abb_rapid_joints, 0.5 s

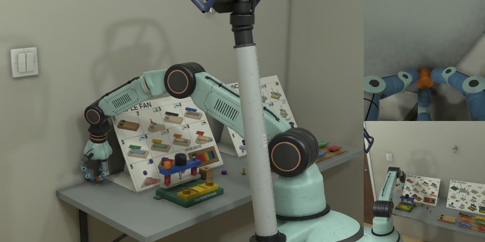R joints -17 47 61 -14 51 27, 647 162 22, 21 -8 -97, 98 -4 22, 19, tips 0 -16 147, 16 9 147, -15 9 147. Torso joints 187. Base. Camera -838 1209 685, 69 -68 -25, -70 -71 0
MoveAbsJ [-16.6,47.3,61.3,-14.2,51.5,26.8], vmax, fine, tool0;
g_MoveTo 18.6;
Set_thumb [0.0,-16.4,146.7];
Set_index [15.6,8.9,146.7];
Set_middle [-15.2,8.8,146.9];
Set_torso [186.6];
Set_base [0.0,0.0,0.0];

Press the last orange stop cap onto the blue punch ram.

g_MoveTo 0.8;
Set_thumb [0.0,-4.6,139.9];
Set_index [0.7,1.1,138.4];
Set_middle [0.4,-0.6,137.3];
